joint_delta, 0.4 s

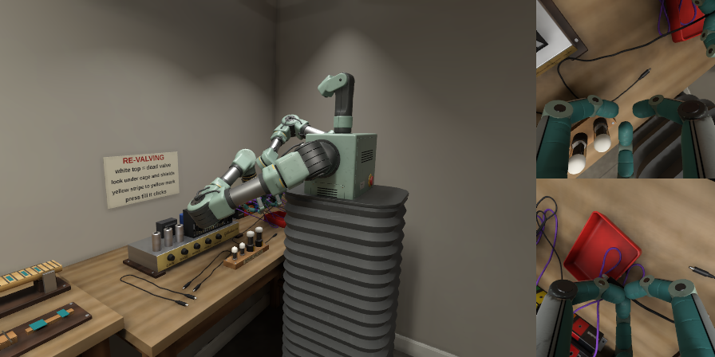R joints 111 14 -127 120 123 -87 35, 382 -135 109, -2 -34 -94, 7 94 -34, 2, tips 0 -10 126, 9 2 131, -9 1 132. L joints 58 30 -55 133 124 -126 -137, 352 57 137, -2 -34 -94, -4 -94 34, 20, tips 0 18 133, 15 -9 133, -16 -9 132. Torso joints 421. Base. Camera -318 1007 482, 54 -82 -17, -84 -55 1

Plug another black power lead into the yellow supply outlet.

R531656464589454464463498t500502500i485495488m515495488 L410428464490384476516501i500500500m500500500 T499 B500500500
